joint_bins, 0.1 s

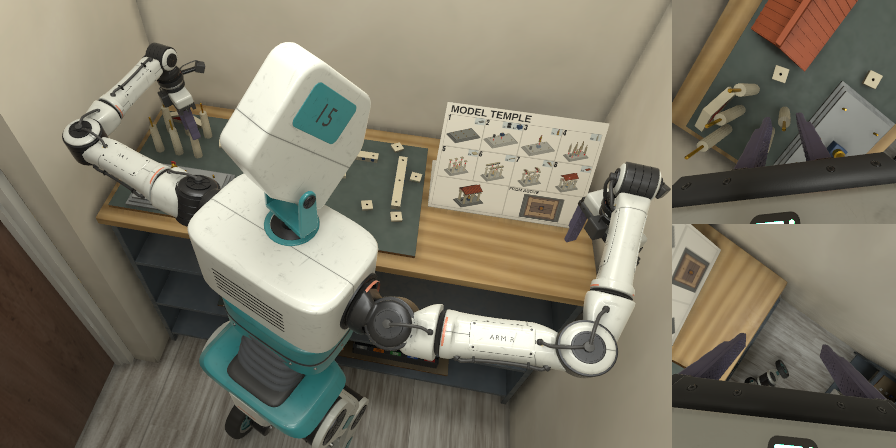R joints 124 70 -100 84 -85 111 -127, 442 -492 1119, 7 -6 -100, -64 -76 0, 128. L joints 72 99 -66 90 96 -91 -29, 342 603 977, 10 -4 -99, -35 -94 0, 42. Torso joints 361. Base. Camera -369 -391 2030, 51 34 -79, 57 -82 2

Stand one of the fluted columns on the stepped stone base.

128 128 128 128 128 128 128 255 124 128 123 129 129 137 127 84 128 128 128 128
